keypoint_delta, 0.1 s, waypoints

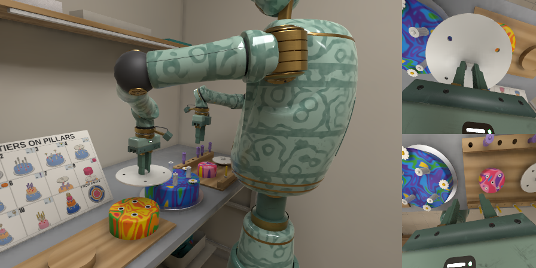R 10 278 1136, -1 100 0, 35 1 94, 46. L -179 318 814, -1 100 0, -50 -1 -86, 18. Base. Camera 1292, 1 21 98, 100 -6 0

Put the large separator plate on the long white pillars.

R500500500500500500500500500 L518501544511500516493499485 B500500500
